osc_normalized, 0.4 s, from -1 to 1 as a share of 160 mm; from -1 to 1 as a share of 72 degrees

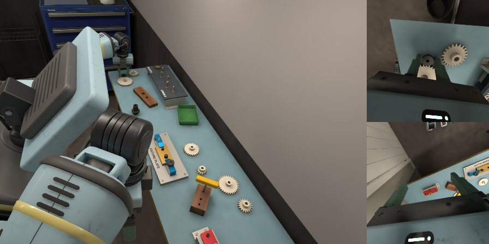R 378 -210 309, 0 0 -100, 0 100 0, 110. L 359 777 18, -1 0 -100, 100 5 -1, 35. Base. Camera 390 -459 777, 22 71 -67, 98 -19 11

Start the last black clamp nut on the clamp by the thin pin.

[0.000, 0.000, 0.000, 0.000, 0.000, 0.000, -1.00, -0.002, 0.001, -0.006, 0.000, 0.000, 0.000, 1.00, 0.000, 0.000, 0.000]
